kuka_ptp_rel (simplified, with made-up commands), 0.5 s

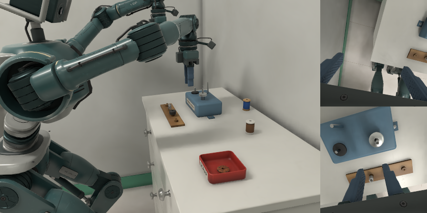R joints 107 7 -96 64 -73 95 -121, 526 -12 127, -1 -1 -100, -5 -100 1, 34. L joints 133 43 -114 79 -61 103 -146, 482 280 245, 0 0 -100, 0 -100 0, 110. Torso joints 242. Base. Camera 259 -879 371, 16 92 -35, 98 -19 -7

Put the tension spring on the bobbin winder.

R: PTP_REL {A1 -2.70, A2 2.35, A3 -3.22, A4 19.34, A5 -2.18, A6 -9.17, A7 15.37}
L: PTP_REL {A1 -0.01, A2 0.05, A3 -0.01, A4 0.15, A5 -0.02, A6 -0.08, A7 0.09}
